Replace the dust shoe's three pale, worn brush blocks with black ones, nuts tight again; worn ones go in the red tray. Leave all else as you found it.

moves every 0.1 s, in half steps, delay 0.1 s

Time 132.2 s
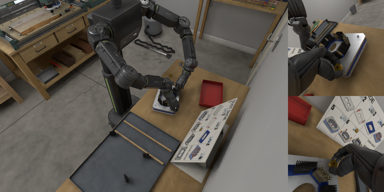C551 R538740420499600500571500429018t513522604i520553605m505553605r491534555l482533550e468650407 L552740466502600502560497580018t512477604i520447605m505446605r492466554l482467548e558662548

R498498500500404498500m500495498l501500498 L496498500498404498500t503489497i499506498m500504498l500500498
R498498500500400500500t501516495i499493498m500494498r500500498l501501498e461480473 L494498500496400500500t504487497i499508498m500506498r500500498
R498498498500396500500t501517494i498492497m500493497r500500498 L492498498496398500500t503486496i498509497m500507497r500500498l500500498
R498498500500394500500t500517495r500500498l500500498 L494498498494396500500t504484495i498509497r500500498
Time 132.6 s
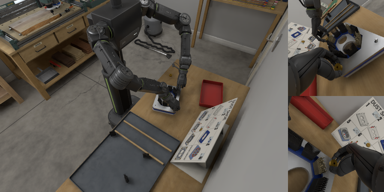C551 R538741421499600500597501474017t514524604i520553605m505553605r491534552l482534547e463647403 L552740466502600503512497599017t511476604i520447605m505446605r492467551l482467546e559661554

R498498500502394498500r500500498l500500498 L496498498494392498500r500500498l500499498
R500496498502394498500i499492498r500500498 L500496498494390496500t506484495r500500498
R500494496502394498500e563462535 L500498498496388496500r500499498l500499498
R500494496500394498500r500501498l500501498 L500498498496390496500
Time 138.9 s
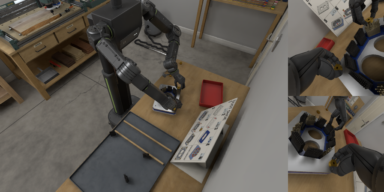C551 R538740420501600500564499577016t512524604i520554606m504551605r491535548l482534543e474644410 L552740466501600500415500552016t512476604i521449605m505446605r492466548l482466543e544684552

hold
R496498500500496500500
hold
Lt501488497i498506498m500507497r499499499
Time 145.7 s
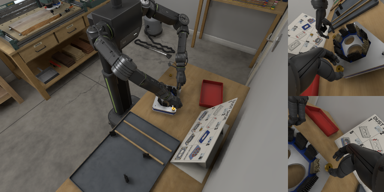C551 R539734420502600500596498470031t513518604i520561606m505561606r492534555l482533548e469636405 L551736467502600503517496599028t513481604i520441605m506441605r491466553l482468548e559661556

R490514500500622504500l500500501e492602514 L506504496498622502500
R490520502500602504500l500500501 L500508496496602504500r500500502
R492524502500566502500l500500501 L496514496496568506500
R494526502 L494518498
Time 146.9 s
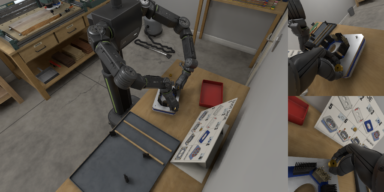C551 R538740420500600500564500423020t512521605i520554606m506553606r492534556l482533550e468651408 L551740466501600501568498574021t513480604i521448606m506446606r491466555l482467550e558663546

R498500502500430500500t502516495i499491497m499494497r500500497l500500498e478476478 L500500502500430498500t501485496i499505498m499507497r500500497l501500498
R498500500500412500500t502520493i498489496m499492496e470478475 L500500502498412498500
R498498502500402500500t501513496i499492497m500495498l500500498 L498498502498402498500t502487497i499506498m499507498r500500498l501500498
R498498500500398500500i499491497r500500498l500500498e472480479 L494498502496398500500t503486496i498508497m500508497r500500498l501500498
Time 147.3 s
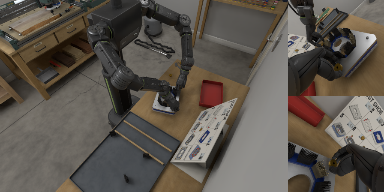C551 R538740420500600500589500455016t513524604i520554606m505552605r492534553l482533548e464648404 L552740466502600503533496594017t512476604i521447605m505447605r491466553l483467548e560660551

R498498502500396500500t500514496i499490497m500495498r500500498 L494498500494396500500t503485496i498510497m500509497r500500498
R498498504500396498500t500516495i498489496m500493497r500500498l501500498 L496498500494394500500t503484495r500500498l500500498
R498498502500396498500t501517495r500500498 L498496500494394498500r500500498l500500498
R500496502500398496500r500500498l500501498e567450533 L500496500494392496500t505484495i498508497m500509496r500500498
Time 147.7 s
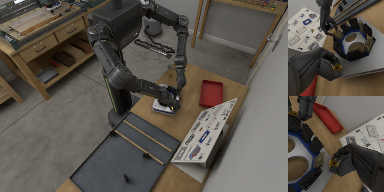C551 R538740420500600500600500508016t511523604i520553605m505552604r492533551l483533546e465642403 L551740466500600502480498598017t510477604i520448605m505447605r492466550l482467545e556668557

R498496500502398498500i498490497r500500498l500500498e563470537 L500498500496392496500
R498496500500396500500e551500535 L500498500496392496500r500499498l500499499
R496496500500396504500r500501498l500501499e537526531 L500498500498392496500
R494498500498410504500 L498498500498406498500
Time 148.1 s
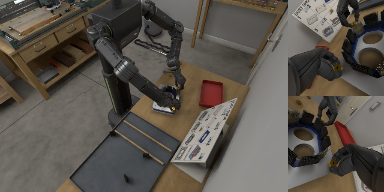C551 R538740420502600500580498559016t512523604i520553605m505551604r492534549l482534544e473640408 L552740466501600501431500572017t511477604i520448605m505448605r492465548l482466544e548679556

R494498498498430504500e514542520 L498498500498426498500
R494498498498456502500 L498498502500452498500t504482495m500507497r500499499l500499499
hold
Rt501515495i499491497m499495498r500501499
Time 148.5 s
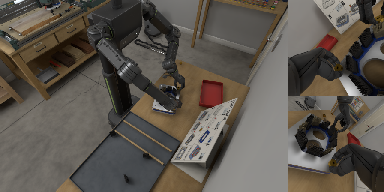C551 R538740420500600500558500581016t513524604i520553606m506552605r492534548l482535543e474644410 L552740466501600500411501546017t512477604i520447605m505448605r492465547l482466543e544684551

Rt501516495i498489497m499494498
Ri498488496
R496498500500500500500m500493497r499501500
hold
hold
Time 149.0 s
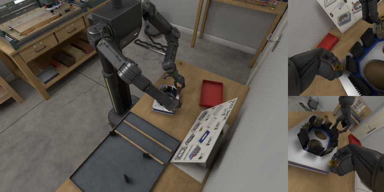C551 R538740420500600500557500582016t513524604i520554606m505552605r491536547l482535543e474645410 L552740466501600501411501545017t513477604i520447605m505448605r492464547l482465543e543684551

Rt500515495 Lt503484495
Rt500507498i499494499m500497499 Lt501492498i499504499m500504499
R498498500500504500500t501500500i500501500m499500500 L498496500t499500500i500499500m500499500
R498492500500508500500t500499500m500501500 L496492500500506500500t500501500
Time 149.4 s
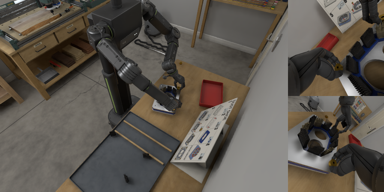C551 R538740420500600500557500582017t513524604i521554606m505553605r491536547l482535543e474645410 L552740466501600501411501545018t513477604i520447605m505447605r492464547l482465543e543684551

R498486502500514500500t500498500i500501500m500501500 L496484500500512500500t500501500i500499500m500499500
R498478502500526500500t500498500i500501500m500502500 L498478500500526500500t500502500i500498500m500498500
R498472502500544500500t500497500i500503500m500503500 L498474500500544500500t500503500i500497500m500497500
R496474502500578500500t500495500i499506499m500506500r500499503l500499502 L496476502500578500500m500497499e543450539
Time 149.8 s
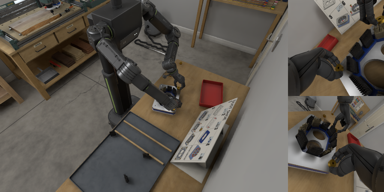C551 R538738420500600500564500577022t513521604i521556606m504555605r491536547l482535543e473641408 L552738466501600501414500552022t513480604i520444605m505445605r492464547l482465543e545682552

R496478502500612500500t500497500i499505499m501505500l501498503 L496480502502612502500t500501500i500497500m500496500r500500503l500500502
R494484500500636500500t500498500i500502500m501504500r501498504l500499504 L496486504502638502500r500501503l500501503
R494488500500646498500r500499504 L496488504502650504500r500501506l500502505
R492494498500642500500r500500504l500500503e484504490 L498492504500644504500r500501504
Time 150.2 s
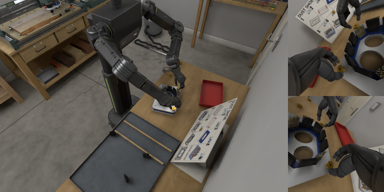C551 R538735420500600500595500530030t513518604i520561606m505561605r492534551l482533547e469633405 L551736466502600503456498590028t513481604i520441605m505441605r492465550l482466545e554671558

R492498500500632500500e478542490 L502492502498632504500r500501504l500500502
R490504500500624502500r500500502e476576494 L508496500496620502500r500500502l501500501
R490510500500620502500l500500501 L510500498498618502500r500500502l501500501
R490514500500618502500 L506506496498618502500l500500501
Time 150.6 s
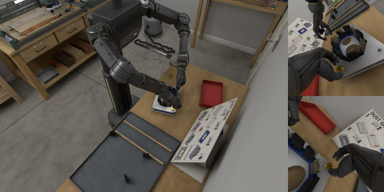C551 R538735420501600500592499461031t513518604i520561606m505561605r492534555l482533549e466641404 L551736466502600503526496596028t513481604i520441605m505440605r492466555l482467549e560659553

R494518502500592502500 L500510496496594504500l500500501
R496524502498558500500 L494518498496560506500l500500501
R498524504498528500500 L494518500
R498520502t500501500i499496499m500498500 L496518500t500499500i500501500m500502500
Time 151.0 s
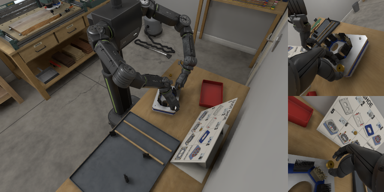C551 R537738420500600500565500424031t513518604i520561606m505561605r492534555l482533550e469649407 L552738466502600501567498574028t513481604i520441605m505440605r492466556l482467550e558662547

R498512502t500505500i499493499m500495500 L496510500t500496500i500505500m500505500
R498506500500500500500m500495500 L496506500t500496500m500505500
R498502500t500504500i500496500m500495500 Lt500496500i500505500m500505500
Rt500499500i500501500m500495500 Lt500501500i500505500m500505500
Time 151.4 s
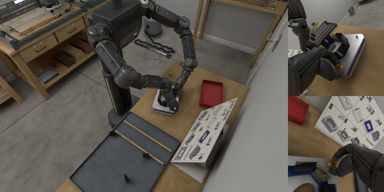C551 R537740420500600500563500422022t513521604i520555605m505557605r492534555l482533550e469650408 L551740466501600501569498572021t513479604i520445605m505445606r492466556l482467550e558663546

R498500500500488500500m500495500 L498500500500488500500i500505500m500501500
R498500500500474500500m500495500e494490492 L498500500500474500500i500505500
R498498502500450500500t500506499i500497500m500498499 L500500502500450498500t501493499i499502499m500504498e510484522
R498498502500428500500t501511498i500495499m500496498r500500498l501500498e466488475 L500500502500428498500t501486497i499505498m500508497r500500498l500500498
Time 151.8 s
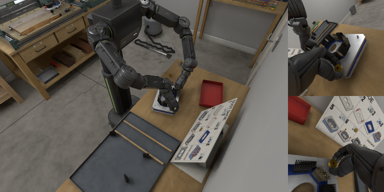C551 R537740419500600500568500427022t513520604i520556605m505552606r492534555l482533550e468649407 L551740465501600501563498577020t512480604i520449606m505446606r492466556l482467550e558663548

R498498504500412500500t500509498m500497498 L500500504498410498500t502480495i498508497m499510496l501500498e515472530
R500498502500402500500t500508498i499496499m500495498r500500497e455492473 L496498502496402500500t502483495i498509497r500500497
R500498502500398498500t500509498i499495499l500500498 L496498502496398500500t501484495l501500498
R500498504502398498500t500510497i499493498m499494497r500500498 L496498500494398500500i498510496r500500498
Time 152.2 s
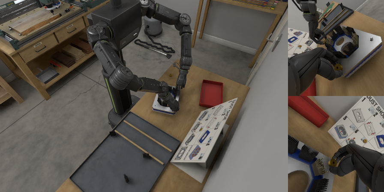C551 R537740419499600500593501464017t513524604i520555605m506552605r492534553l482533548e462647403 L551740466502600503523497597017t513477604i520448605m505446605r492466553l483467548e559660553

R500498504502398498500t500512497i499492498m499494497r500500498l500500498 L498498500494396498500r500500498l500500498
R500496502500398498500t501514496m500493497r500500498l501501498 L500498502494394496500
R500494502500398498500t501515495r500500498e567456533 L502496502496392496500t505483495i499507498m500511496r500500498l500500498
R500494502500398498500r500500498l500501498 L502496502496392496500
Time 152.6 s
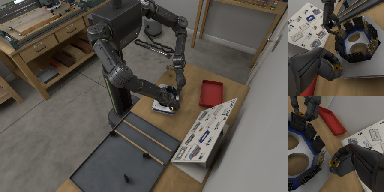C551 R538740420500600500598500518016t512524604i519554605m505551604r492534550l482534545e468640404 L551740466501600502470498595016t510477604i520450605m504446605r492466551l482467546e553672558

R496496502500396502500r500501498e543508531 L502496500496392496500r500500498l500499498
R496496502500398504500e533532529 L500498500496394496500
R494498500498414504500 L500498500498410496500
R494498500498436504500e510542518 L498498502498432498500m500509496r499499499l500499499
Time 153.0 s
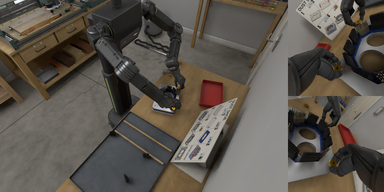C551 R538740420501600501574499567016t513524604i520554605m506551605r492534548l482534544e473642409 L552740466501600501424500565016t512478604i520449605m504448605r492466549l482466544e546682554

R494498500498462502500t501515496i499492497r500501499l500501499 L498498502500458498500
R494498500
R494498500500492500500t500513497m499494498 Lt502485495m501508496r500499499
Rt500513496m499494497r499501499 Lt502488497i499505498m501506497
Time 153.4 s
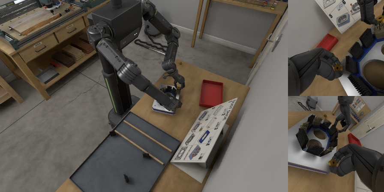C551 R538740420500600500558500582016t513524604i520555605m506552605r492535547l482535543e474645410 L552740466501600501411501545016t512477604i520449605m504448606r491465548l482465543e543685551

Rt500514496m500493497 Lr500499499
Rm500493497 Lm500507497r500499499
Ri499491497
Rt501512497i499492498m500494498 Lt501490498m500506498
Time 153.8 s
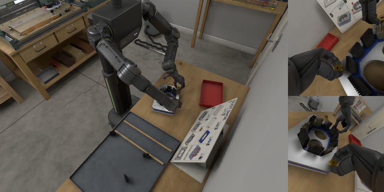C551 R538740420500600500557500582017t513524604i520556605m505552605r491536547l482536543e474645410 L552740466501600501410501545018t512478604i520448605m505446606r492464547l482465543e543685550

Rt500505499i500497499m500497499 Lt500496499i499502499m500503499
R496498500500502500500t500499500i500501500m501500500 Lt500501500i500499500m500499500
R496492500500506500500t500499500i500501500m500501500 L498492500500504500500t500501500i500499500
R496486500500512500500t500498500i500501500m500502500 L498486500500510500500t500502500i500498500m500498500
R496478502500526500500t500498500i500502500 L498478500500524500500t500502500i500498500m500498500
R498474502500540500500t500495500i500504500m500504499 L498474502500538500500t500504500i500496500m500496500
R498474502500572500500i500505500m500507499r500500501l500500502 L496476502500572500500t500502500i500495500m500496500r500501502l500500501e541454537
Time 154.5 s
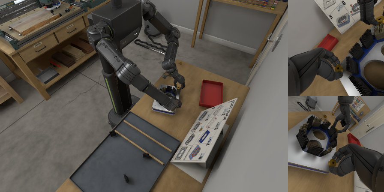C551 R537738420500600500563500578022t513522604i520558605m505555605r491536547l482536543e472642408 L552738465501600501414500551023t512480604i521446605m505444606r492464547l482465543e545683552

R498478502500604500500i500502500m500506500r500498505l500499503 L496480502502606502500t501500500r500503503l500501504e555432547
R496482504500630500500r500499504l501498505 L496484504502632502500m500499499r500502505e563412543
R494486502500644498500t500499500r500499505l500499503 L496488506502646504500l500501502e566398525
R492492502500642498500r500499504e492492494 L498490506500644504500i499499500r500500502l501501503
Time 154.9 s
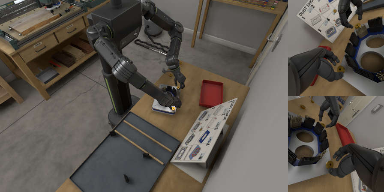C551 R538735420500600500594500535030t513518604i520561605m505561605r491535551l482534547e469633405 L551736466502600503452498588028t513481604i521441605m505441605r492467551l482466546e553672558

R492498500500634500500r500499504l500500501e484532492 L502492504498634504500r500500502
R492504500500626502500r500500502l500500501e476570492 L508496502498624504500
R490510498500622504500e478596500 L510500498498618502500r500500502l500500502
R490514500500620504500l501500501 L508504496496618502500
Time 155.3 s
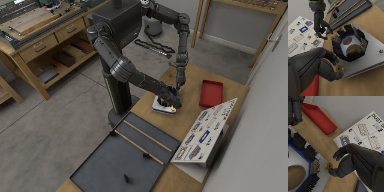C551 R538734420501600500593499465031t513518604i520561605m505561605r491534555l481534548e466640404 L550736467502600504523496597028t513481604i520440605m505441605r492467553l482467549e560658553

R490518500500596502500 L502508494496596504500r500500502
R494524502 L496516496494564506500
R496524502498530500500l500499501 L494520498496532504500
R498520502i500499500m500499500 L496518500t500499500
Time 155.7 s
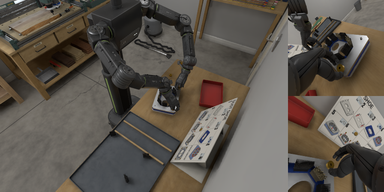C551 R537738420500600500567500425031t513518604i520561605m505561605r491534555l482534549e467650407 L551738466501600501565498576028t513481604i520440605m505441605r492467556l482467550e559662547

R498514502500504500500t500504500i500495500m500495500 L496512500t500495500i500504500m500504500
hold
Rt500504500i500495500m500495500 Lt500496500i500504500m500504500
Rt500504500i500495500m500495500 Lt500501500i500504500m500504500
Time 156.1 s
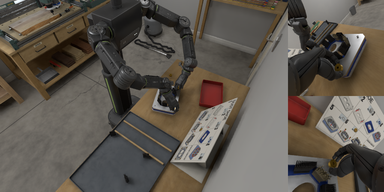C551 R537740420500600500564500423024t513521604i520557605m505557605r491534555l482533550e468651407 L551740466501600501567499574022t513478605i520444605m505444605r492467556l482467550e558663547

R498500500500490500500t500499500i500495500m500495500 L496500500500490500500i500504500m500504500
R498500500500476500500m500495500 L498500500500476500500i500504500m500505500
R498500500500452500500t500505499i499498499m500499499 L500500500500452498500i500505500m500499500
R498498502500430500500t501513497i499496498m500497498r500500498l501500499e480476480 L502500502500428498500t500496500i500501500m500501500
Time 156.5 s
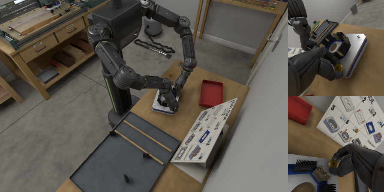C551 R537740420500600500569500428020t513520604i520553606m505552606r491534555l482533550e467651406 L551740466501600501562499578020t513480605i520448605m505447605r492467556l482467550e558662548

R498498502500414498500t502519494i499492497m500495497l501500498e472478477 L500498504500412498500t501489498i499503499m500504498r500499498l500500499
R498498502500404498500t501517495r500500497e474478478 L498498502498404500500t501483495i499507497m500508497r500500497l500500498
R498498502500400500500m500494498l501500498e474478480 L496498502496402500500t501483495i498510497m499510496l501500498
R498498502500398500500i498490497r500500498l501500498 L496498500494400500500r500500498l501500498
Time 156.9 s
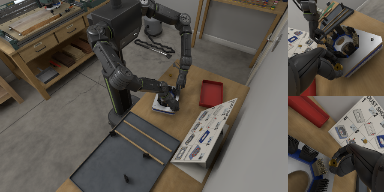C551 R537740420500600500594500465017t513524604i520554605m505552604r491534553l482533548e462647403 L551740466502600503522497597017t513477604i520448605m505446605r492466553l482467549e560660552

R498498504500398498500t501516495r500500498 L498496500494396498500i498509497r500500498l501500498
R500496502500400498500r500500498l500500498 L500496500494394496500t504484495i499508497r500500498
R500494502502400498500r500500498e567454533 L502496500496394496500r500500498l500500498
R500494500502400498500 L502496500496394496500
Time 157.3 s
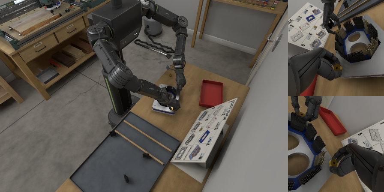C551 R537740420500600500598500518016t512524604i520553605m505552605r492534550l482533545e467640404 L551740466501600502470498595017t511477604i520449605m504446605r492467551l483467547e553672558

R498496500500398502500r500501498l500501498e547504533 L500496500496394496500r500500498l500500498
R496498500498398504500e537528531 L500496500496394496500
R494498500498414504500e522540524 L498496500498410496500
R494498500498434502500 L498498500498430498500r500499499l500499499
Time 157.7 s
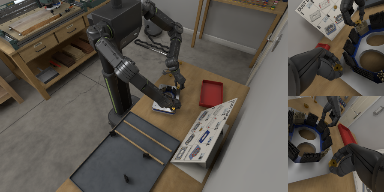C551 R538740420501600500575499566016t513523604i520553605m505551605r492534548l482534543e473641409 L551740466501600501424500565017t512477604i520449605m504447605r492467549l482467545e546681554

R494498498500460502500r500501499l500501499 L498498500500456498500
Rt501515495i499491497
Rt500511497i499493498m500497498
Rt500513497i499492498m500496498r500501499 Lr499499499l500499499
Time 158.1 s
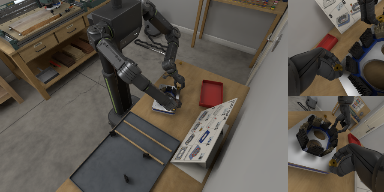C551 R538740420500600501558499581016t513524604i520554605m505552605r492535547l482535543e474645410 L552740466501600501411501545016t512477604i520449605m504447605r492466548l482466544e543684550

R498498502498498500500t500514496i499490497m499494498
Rt500511497i499491497m499495498
Rt500509497i499492497m500496498
R496498502500500500500t500510497 Lr500499499
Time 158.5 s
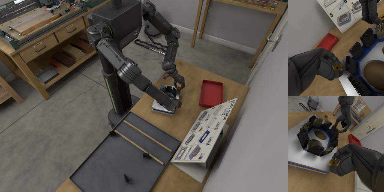C551 R538740420500600500557500582016t513524604i521554605m505552605r492536547l482535542e474644410 L552740466501600501410501544016t512477604i520449605m504447605r491465547l482465543e543684550

hold
R496498500t500507498i499495499m500498499 Lt502489497i499505498m501506497
Rt500502500i500499500m500499500e494510498 Lt500497500i500501500m500501500r500501500
R498496500500502500500t500499500i500501500m499500500 L498496502500502500500t500501500i500499500m500499500
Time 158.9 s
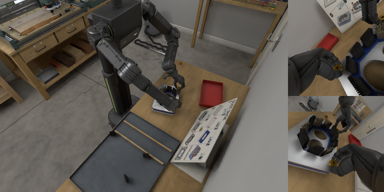C551 R538740420500600500557500582017t513524604i521554605m505553604r492536547l482535542e474645410 L552740466501600501410501544017t512477604i520448605m505447605r491464547l482465543e543684550

R498490502500508500500t500498500i500501500m500501500 L498490502500506500500t500501500i500499500m499499500
R498482502500516500500t500498500i500502500m500502500 L498482502500516500500t500502500i500498500m500498500
R498476500500530500500t500498500i500502500m500502500 L498476502500528500500t500502500i500498500m500498500e522474516
R496472502500550500500t500496500i500505500m500506500r500500501l500500501 L498474502500550500500t500504500i500496500m500497500
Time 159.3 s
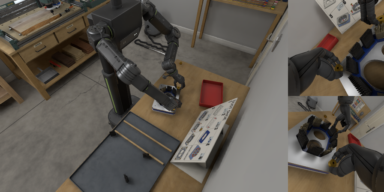C551 R538739420500600500561500579022t512521604i521557605m505555605r492536547l482535542e472643408 L552739466501600501412501548022t512480605i521446605m504445606r491465547l482465543e545683552

R496476502500582500500i499504500r500497503l500499503 L496476502500584500500t500502500i500495500m500496500r500500502l500501502
R496480502500612500500m500504500r500498505l500498505 L496482502502614502500t501500500r500501503l500501503
R494484502500634500500r500499503l500499503 L496486504502638502500i499498500m501498500r500501506l501502503e561412537
R494488500500642498500m500501500r500500502 L496490504502644504500i499499500l501501504e564396513
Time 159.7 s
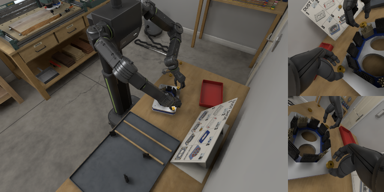C551 R538735420500600500589500546030t512518604i520561605m505560605r492534551l482533546e469634405 L551736465502600502442499581028t512482605i521441605m504441606r492466550l482466545e552674558

R494494500500636498500r500500502l501500501e494500496 L500492504500638504500
R494500498500628500500e486538494 L504494502498626504500r500500502l500500502
R492506498500620502500r500500502l500500501e476574492 L508498500498618502500r500500502l500500502
R490510500500616504500r500500502l500500501e476598500 L510502498498614502500
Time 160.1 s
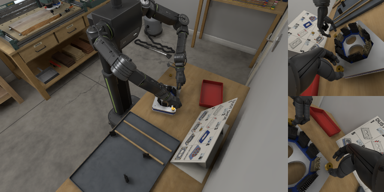C551 R538734420502600501597499476031t512518604i520561605m505561605r492534553l482533547e467637404 L550736467501600504512496599028t513481605i520441605m505440606r492466554l482467549e560659554

R490514500500610504500l500500501 L506506496496608502500
R490520500500582502500r500500502l500500501 L500510496496582504500
R494524502l500500501 L496516498
R496524502l500500501 L496518500
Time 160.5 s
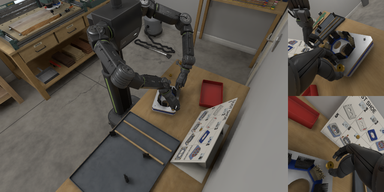C551 R537737420500600501571501429031t512518604i520561605m505561605r492534555l482533549e467649406 L552737466502600502560497580028t513481605i520441605m505440606r492466555l482467550e559660548

R500518502t500502500i500497500m500498500 L496516500498508502500t500497500i500503500m500504500
R498512502t500504500i500495500m500496500 L496510500t500495500i500505500m500506499
Ri500495500m500496500 L496506500t500495500i500505500m500506499
R498502500t500504500i500494500m500496500 Lt499500500i500505500m500506500
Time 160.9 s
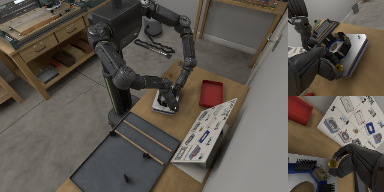C551 R537740420500600500567500426025t512520604i520557605m505558605r492534556l482533549e467651407 L551739466501600501564499577022t513479605i520444605m505445605r492466555l482467550e558662547

R498500500500498500500t500503500i500494500m500496500 L498500500500498500500i500505500
R498500500500486500500t500499500i500496499m500496500 L498500500500488500500i500505500m500499500
R498500500498470500500i500500499m500496500 L498500500500472498500t500494499i500501500m500502499
R498500500498446500500m500496500 L500500502500446498500t501486496i499503498m500505497r500500498l500500499
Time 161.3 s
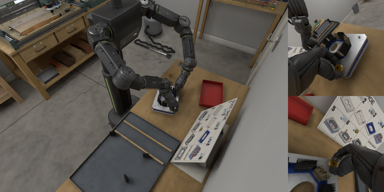C551 R537740420500600500569500428021t513520604i520554606m505554605r492534556l482533549e466651406 L551740466501600501562499578020t513480605i520448606m505446606r492466555l482467550e559662548

R498498502500426500500t500503500i499498500m500499500 L500500502500424498500t501484496i499505498m500507497l501500498
R498498502500412500500t501510498i499494499m500497498r500500498l501500499e470480477 L498500502498410498500t501487497i499506498r500500497
R498498502500404500500t501514497i499492498m500495498l501500498 L496498500498406500500t501486496i499508497m500508497l501500498
R500498502500402500500t501513496i499490497m500494497r500500497e486472486 L494498500496402500500t501485496i498509497m499509497r500500498l500500498
